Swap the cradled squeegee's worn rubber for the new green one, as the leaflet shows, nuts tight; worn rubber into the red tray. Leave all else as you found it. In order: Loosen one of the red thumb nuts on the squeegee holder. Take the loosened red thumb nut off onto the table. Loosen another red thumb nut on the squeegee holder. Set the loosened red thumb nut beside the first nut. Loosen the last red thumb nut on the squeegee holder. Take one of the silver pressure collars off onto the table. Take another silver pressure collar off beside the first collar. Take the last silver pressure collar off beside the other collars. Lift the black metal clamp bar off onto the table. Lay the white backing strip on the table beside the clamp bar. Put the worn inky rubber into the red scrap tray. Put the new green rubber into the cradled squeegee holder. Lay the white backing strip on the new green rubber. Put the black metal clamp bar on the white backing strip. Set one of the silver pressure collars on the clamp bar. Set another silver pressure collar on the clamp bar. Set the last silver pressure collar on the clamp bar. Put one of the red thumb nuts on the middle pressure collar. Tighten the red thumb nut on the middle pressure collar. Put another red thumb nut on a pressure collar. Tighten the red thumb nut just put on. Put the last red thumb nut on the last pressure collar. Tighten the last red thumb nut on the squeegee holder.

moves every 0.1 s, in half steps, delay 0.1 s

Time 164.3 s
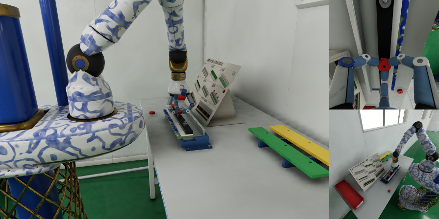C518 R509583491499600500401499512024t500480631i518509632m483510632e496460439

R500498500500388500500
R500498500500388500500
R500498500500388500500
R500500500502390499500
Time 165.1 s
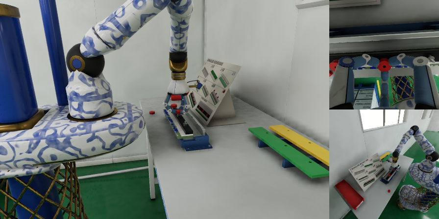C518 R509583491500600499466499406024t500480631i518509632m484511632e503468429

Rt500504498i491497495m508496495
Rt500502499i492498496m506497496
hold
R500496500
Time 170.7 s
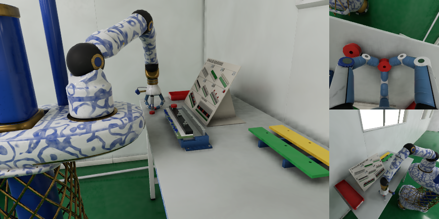C518 R475602566500600500510500600027t500479631i519510632m482511632e473489502

R502496499500506500500t500497500i502502500m498502500
R502484499500508500500t500495500i505503500m494503500
R500470500500514500500t500495500i504503500
R500444500500540500500t500496501
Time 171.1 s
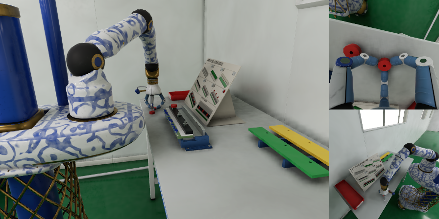C518 R476600566500600500515500599035t500474631i523512632m478513632e472487502

R501424497500568500500
R505416490500588500500i501501501
R510422481500598500500
R517436469498602501500
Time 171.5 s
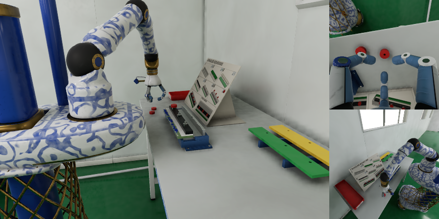C518 R476585565500600501562499578041t500471632i525514632m476514632e467475497

R523452458498602501500
R528466452500602500500
R530478447500602500500
R531490444498602501500
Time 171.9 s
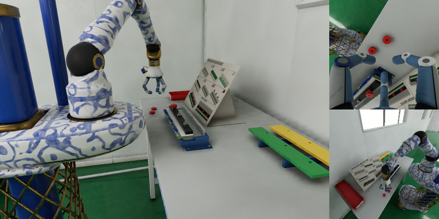C518 R481575556500600501599500514041t500471632i525514633m476514632e463465491

R531496444498602501500
R531498444500602500500
R531498444500602500500
R533500442498602501500
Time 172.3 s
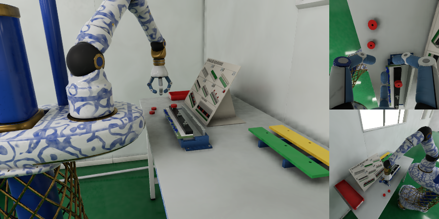C518 R488574544500600501582501442041t500471632i525514633m476514632e460460488

R534500439498602501500
R535500437499602498500
R536498434499600498500
R539500429500596500500
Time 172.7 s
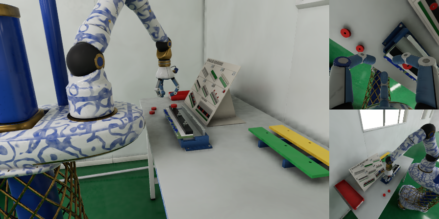C518 R495574531500600501520501402041t500471632i525514633m476514632e458456485

R539502429500586500500
R528512448498562501500
R514518474497536499500
R506514492
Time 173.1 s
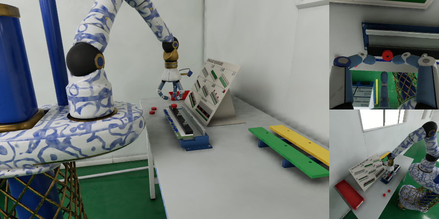C518 R502576519500600501466501406041t500471632i525514633m476514632e458456484

R501506497
R500500500500500500500
hold
R500500500
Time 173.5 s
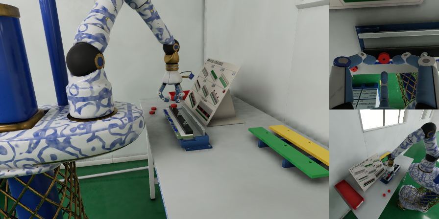C518 R503577519500600500462500407041t500471632i525514633m476514632e458456484

R500506500
R500514500
R502522499
R502524499t500504500i497498499m502499500
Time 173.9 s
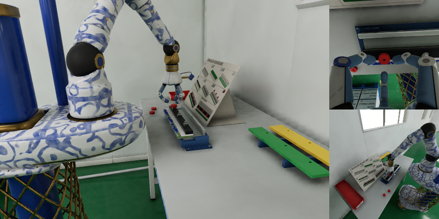C518 R503579519500600500462500407041t500471632i525514633m476514632e459458485

R500522500t500506500i495497499m504497500
R500518500i495497500
Rt500503500i496498500m504497500
R500504500t500502500i496498500m504498500
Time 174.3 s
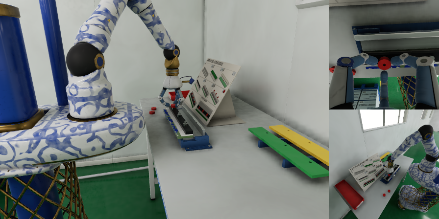C518 R503584519500600500462500407031t500477632i520512632m479512632e461460487

Rt500503500i496498500m504498500
Rt500503500i500500501m504498500
Rt500499500i501500500m504498500
Rt500502498i494497496m505497497
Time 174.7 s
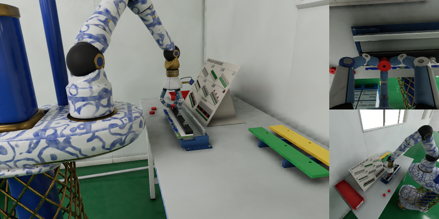C518 R503584519500600500462500407026t500478633i519511633m483510633e461460487

Rt500506496i488493493m508495494
Rt500507496i488493493m509495493
R500498500500486500500
R500498500500462500500
R500498500500434500500
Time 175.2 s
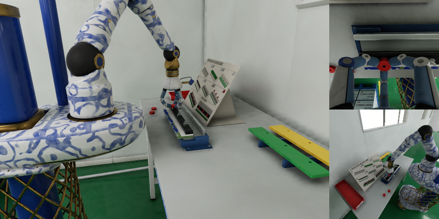C518 R503584519500600500474500403024t500479632i517510632m484509632e462460486

R500498500500408500500
R499498503498392501500t500507496i488492492m511495493
R499498503498388501500t500508495i487491491m512495492
R498498501501388502500t500509495i485490490m513493491
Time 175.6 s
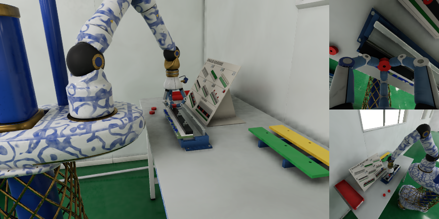C518 R503584518501600500546499411023t500480631i517511632m484509632e467458482

R498498501501388502500
R498498501500388500500
R498498501498388501500
R498498501498388501500
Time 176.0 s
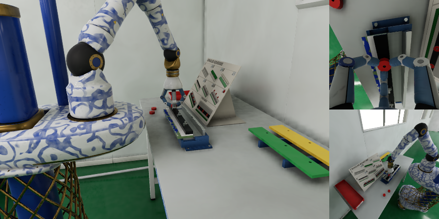C518 R503584518501600500596499473023t500480632i517511632m484509632e473458477

R498498501500386500500
R496498501500386500500i486489489m514494490
R498498501498388501500
R498498501498388501500
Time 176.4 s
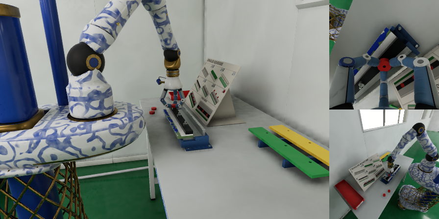C518 R504584518501600500585499553023t500480632i517511632m483509632e479459473

R498498501500388500500
R498498501500388500500
R497498499500388500500
R497498499499388498500
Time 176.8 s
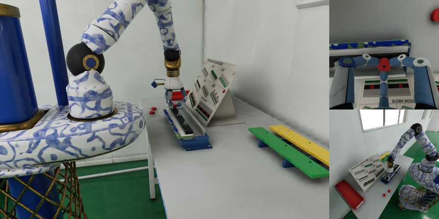C518 R504584518501600501519499598023t500480632i517511632m483509632e486460467

R499500498499388498500
R499500498500388500500i487488489m515494490
R499500498500388500500
R499500498499388498500
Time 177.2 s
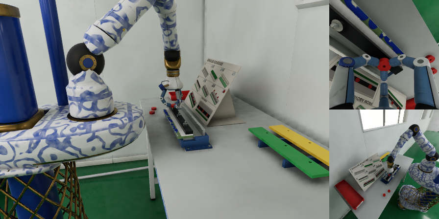C518 R504584519500600501440499580023t500480632i517511632m484509632e492463462

R499500498499388498500
R501500497500388500500
R501498497500388500500
R501498497500388500500
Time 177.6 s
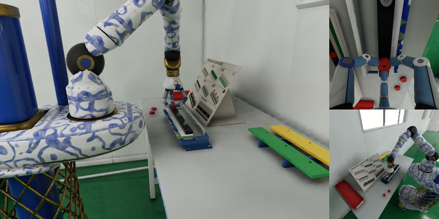C518 R503584519500600500401500511023t500480632i518510632m484509632e498467457

R501500497499388498500
R501498497499388498500
R502498499500388500500
R502500499500388500500
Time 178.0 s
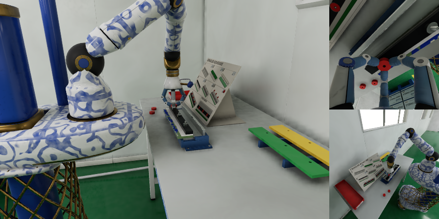C518 R503584518500600500425500434023t500480632i518510632m484510632e503472453

R502500499500388500500
R503498501500398500500t500505497i492494495m507497495
R501500502500418500500t500499500i499500500m501500500
R501500502500446500500i501500500m499500500
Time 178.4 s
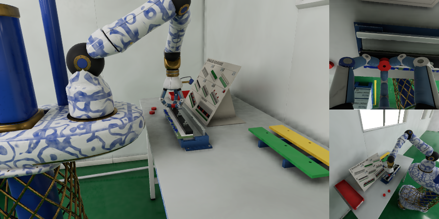C518 R503584518501600500488500401024t500480632i518511633m483510632e507477450

R500500500500476500500t500498500i502500500m499500500
Rt500497500i502500500m499501500
Rt500497500i503500499m499501499
Rt500496500i504501499m496503499
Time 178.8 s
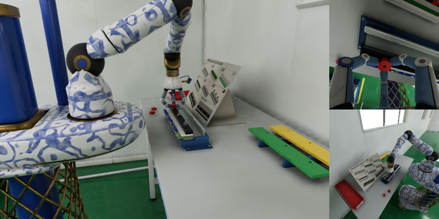C518 R503584518501600500499500400030t500477632i520512633m481511632e508478449

Ri503501500m495503500
Rm497502500
R500500500500514500500t500499501m499501501
R500500500500538500500
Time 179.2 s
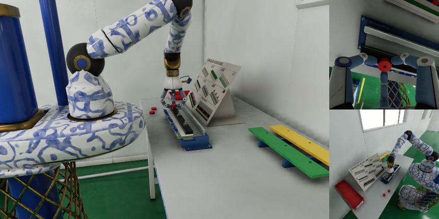C518 R503584518501600500495500400037t500474632i523513633m477513632e508478450

R498498501500568500500
R498498501501596502500
R500498500501610502500
R500500500500616500500e479476518
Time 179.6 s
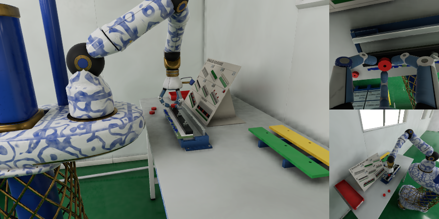C518 R503584518500600500436500423037t500473633i523513633m477514633e504473453

R498500501500616500500
R500500500500616500500
R500498500501616502500
R500498500501616502500
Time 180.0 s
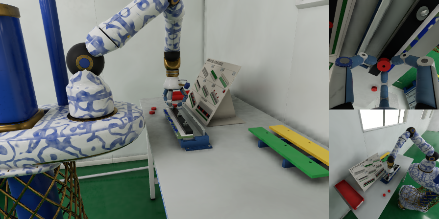C518 R503584518500600500400500498037t500473633i523513633m477514633e498468457

R500500500498616501500
R500500500498616501500
R498498501500616500500
R500498500500616500500
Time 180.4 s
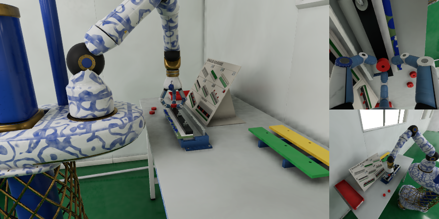C518 R503584519500600500433500574037t500473633i523513633m477514633e492463463

R500500500500614500500
R500500500500614500500
R500498500500616500500
R500498500498616501500
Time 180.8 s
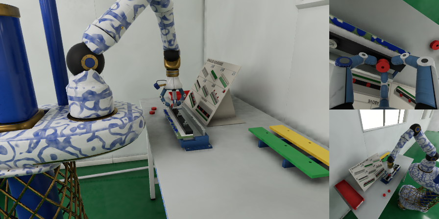C518 R503584519500600500511500599037t500473633i523513633m477514633e485460468

R500500500500616500500
R500500500500616500500
R500500500500616500500
R500500500500614500500
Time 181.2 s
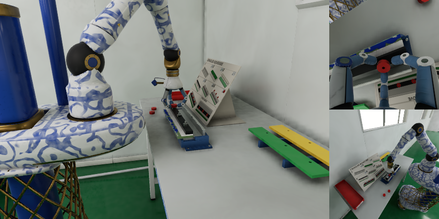C518 R503584519500600500583500556037t500473633i523513633m477514633e479459474

R500500500500614500500
R500498500500616500500
R500498500500616500500e474498517
R499500498499616498500
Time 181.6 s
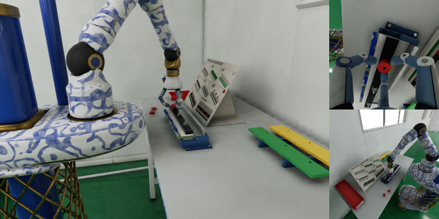C518 R503584519499600500597501475037t500473633i523513633m477514633e473458478

R501500497499616498500
R500500500500614500500
R500500500500614500500
R499500498499616498500
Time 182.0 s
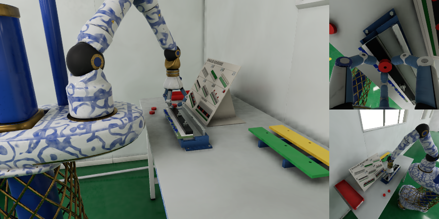C518 R503584519499600500545501411037t500473633i523513633m477514633e466459483

R499498498499616498500t500506500i496498500m504497500
R500500500500616500500
R500500500500604500500i495498500m505497500
R500500500499582498500t500503500i496498500m505497500
